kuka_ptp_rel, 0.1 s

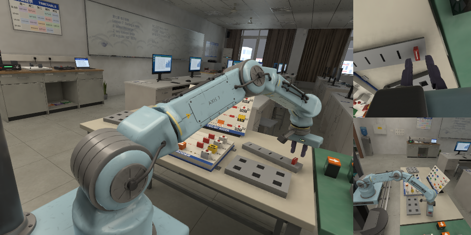R joints 13 65 -26 52 11 67 -37, 730 -278 80, 18 -6 -98, -30 -95 0, 26. Torso joints 507. Base. Camera -128 -248 415, 80 52 -31, 56 -83 7

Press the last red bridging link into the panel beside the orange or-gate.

PTP_REL {A1 0.09, A2 0.57, A3 0.21, A4 0.08, A5 0.37, A6 -0.86, A7 0.16}
